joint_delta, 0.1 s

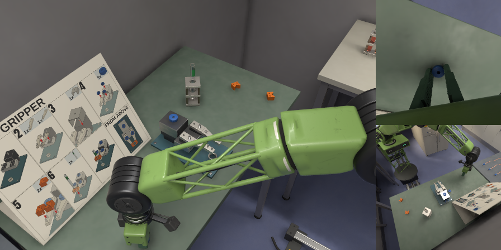R joints -19 64 53 0 64 0, 1075 341 4, 0 0 -100, -32 95 0, 25. Torso joints 623. Base. Camera 821 670 844, 26 -63 -73, -93 -36 -1

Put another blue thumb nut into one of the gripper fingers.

R501494498500507474476 B500500500
